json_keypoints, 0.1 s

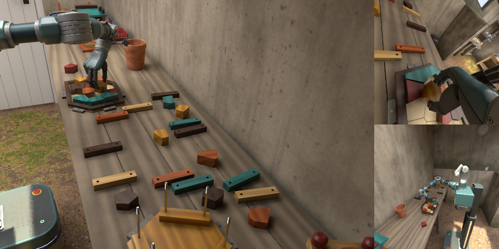R 474 -111 70, 0 0 -100, -77 -63 0, 43, tips 15 15 124, 24 73 125, 7 71 125, -10 42 56, -22 41 51. Base. Camera 204 -1328 625, 43 73 -52, 88 -48 5
{"arm": {"points": [474.2, -111.9, 189.9, 498.0, -91.5, 69.9, 449.6, -131.1, 69.9], "thumb": [15.2, 14.9, 124.3], "index": [23.8, 73.5, 125.4], "middle": [6.5, 71.4, 125.1], "ring": [-10.0, 42.3, 56.2], "little": [-21.6, 41.4, 50.9]}, "base": [0.0, 0.0, 0.000]}

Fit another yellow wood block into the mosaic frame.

{"arm": {"points": [472.8, -114.1, 185.4, 490.7, -98.4, 65.4, 453.9, -128.6, 65.4], "thumb": [15.9, 25.9, 123.1], "index": [23.6, 66.9, 124.4], "middle": [6.3, 66.7, 123.9], "ring": [-10.2, 42.5, 55.9], "little": [-21.1, 41.4, 50.9]}, "base": [0.1, -0.1, 0.000]}
